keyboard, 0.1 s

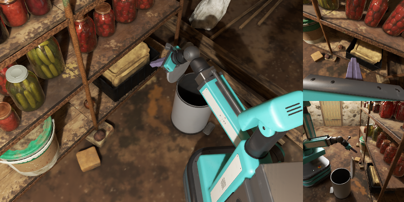R 57 1191 1007, -61 71 35, 43 -8 90, 0. Camera 1760, 3 84 55, 100 -4 0

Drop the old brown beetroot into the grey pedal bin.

> a14 f17 s9 k1 e2
